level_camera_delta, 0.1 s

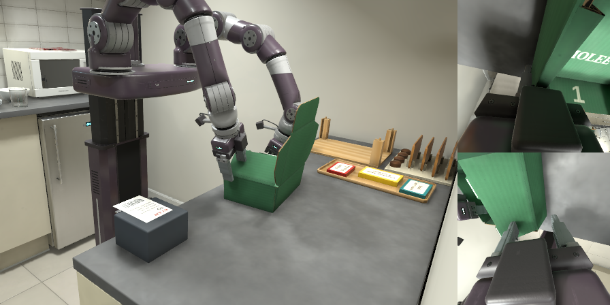R 32 330 880, 21 90 38, -44 44 -78, 70. L 150 415 1096, -32 93 18, -49 0 -87, 13. Base. Camera 443, 2 31 95, 100 -5 0

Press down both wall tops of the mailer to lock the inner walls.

R509520516501500499499 L500500499500500500495 B500500500
